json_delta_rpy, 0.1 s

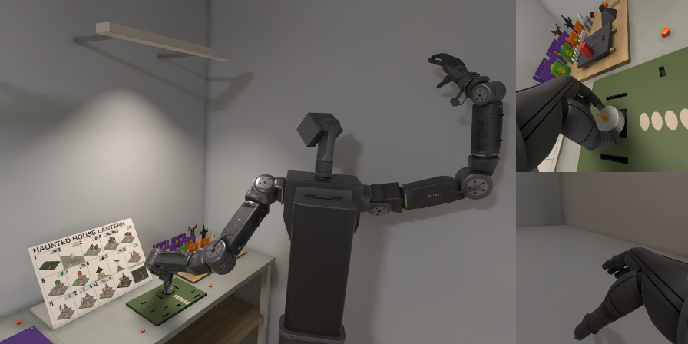R 126 -361 960, 96 28 -6, -8 45 89, 81, tips 13 -10 103, 18 89 104, 3 90 105, -11 90 102, -24 88 86. L 50 596 38, 2 0 -100, -100 -6 -2, 21, tips 13 -16 104, 13 -62 105, 5 -37 56, -8 -35 50, -18 -34 45. Base. Camera -1123 108 818, 97 11 -21, 12 -99 6

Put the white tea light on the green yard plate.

{"left": {"position": {"x": 0.1, "y": 0.2, "z": -2.1}, "grip": 0.08}}
